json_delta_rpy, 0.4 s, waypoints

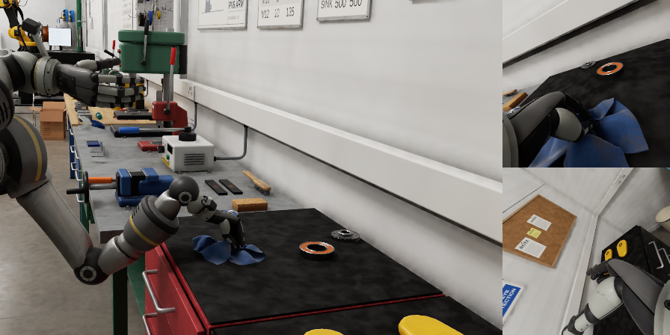R 625 58 466, 51 85 14, 84 -45 -31, 81, tips 13 -10 103, 18 89 104, 3 90 105, -11 90 102, -24 88 86. L 655 456 17, 35 -3 -94, -33 -94 -9, 0, tips 14 -43 101, 19 -51 107, 1 -44 104, -10 -38 101, -23 -42 92. Camera 1230 -726 525, -41 89 -22, 90 42 4

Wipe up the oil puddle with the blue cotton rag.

{"right": {"position": {"x": -0.3, "y": -0.3, "z": 0.6}, "rotation": {"roll": 0.2, "pitch": 0.1, "yaw": -0.1}}, "left": {"position": {"x": 2.0, "y": 0.7, "z": 12.0}, "rotation": {"roll": -0.3, "pitch": -0.1, "yaw": -0.1}, "thumb": {"thumb_x": 5.0, "thumb_y": -29.4, "thumb_z": -22.2}, "index": {"index_x": -3.4, "index_y": 28.5, "index_z": -14.3}, "middle": {"middle_x": 2.7, "middle_y": 9.5, "middle_z": -5.2}, "ring": {"ring_x": -0.5, "ring_y": -2.4, "ring_z": 1.3}, "little": {"little_x": 0.0, "little_y": -0.9, "little_z": 0.0}}}
